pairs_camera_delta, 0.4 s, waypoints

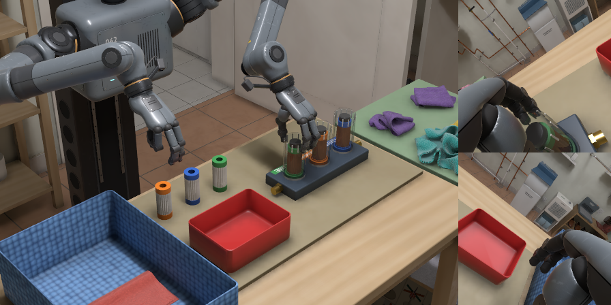R -146 -7 1716, 0 84 53, 65 41 -65, 66, tips 17 5 124, 27 87 125, 6 88 124, -13 40 67. L 165 -27 1920, -1 85 53, -76 -35 55, 49, tips 17 -15 124, 27 -79 125, 6 -80 124, -14 -43 56. Base. Camera 1990, -1 -84 -54

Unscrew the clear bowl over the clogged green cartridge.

R: position x=-1 y=-1 z=+0 rotation rx=+0.4 ry=+0.0 rz=-0.1 grip=+1 thumb thumb_x=+0 thumb_y=+0 thumb_z=+0 index index_x=+0 index_y=-1 index_z=+0 middle middle_x=+0 middle_y=+0 middle_z=+0 ring ring_x=+0 ring_y=+0 ring_z=+0 | L: position x=+1 y=-2 z=+1 rotation rx=+0.6 ry=-39.7 rz=-25.7 grip=-14 thumb thumb_x=+4 thumb_y=-38 thumb_z=-11 index index_x=-2 index_y=+22 index_z=-5 middle middle_x=+0 middle_y=+21 middle_z=-6 ring ring_x=+0 ring_y=+1 ring_z=+0 | base forward=+0 left=+0 turn_left=-0.1
